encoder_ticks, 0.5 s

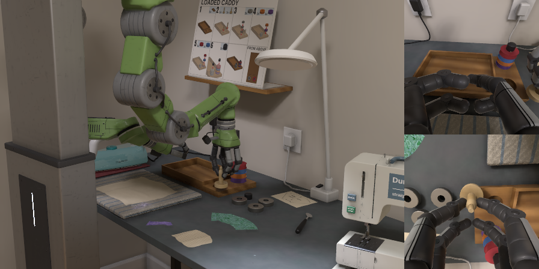R joints -10 -17 48 73 133 130 62, 450 -129 86, 1 1 -100, 14 99 1, 11, tips 18 -13 147, 18 14 146, -18 8 145, -18 -8 145. L joints -49 -38 21 106 109 57 -38, 427 40 130, 90 -8 -44, -9 -100 0, 0, tips 0 0 146, 18 -11 108, -18 -11 108, -18 11 108. Torso joints 750. Base. Camera -906 -1354 665, 69 68 -24, 70 -71 0
1932,1857,2591,2877,3567,3526,2749,11,18,-13,147,18,14,146,-18,8,145,-18,-8,145,1495,1613,2283,3256,3289,2691,1613,0,0,0,146,18,-11,108,-18,-11,108,-18,11,108,750,0,0,2048

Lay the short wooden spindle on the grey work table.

2030,1733,2584,2964,3606,3461,2692,0,18,-9,145,18,9,145,-18,9,145,-18,-9,145,1496,1619,2275,3259,3290,2692,1612,0,0,0,146,18,-11,108,-18,-12,108,-18,12,108,750,0,0,2048
